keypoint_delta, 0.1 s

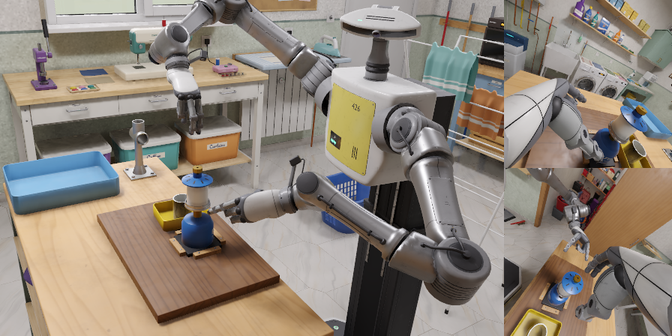R -147 452 1278, 0 100 0, 39 0 -92, 70, tips 12 8 134, 26 94 136, 7 94 135, -11 44 71. L -25 599 1100, -55 47 69, 78 0 63, 68, tips 9 7 134, 16 -109 135, 7 -47 80, -11 -44 71. Base. Camera 818, 2 41 91, 100 -4 0

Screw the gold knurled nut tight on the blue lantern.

done
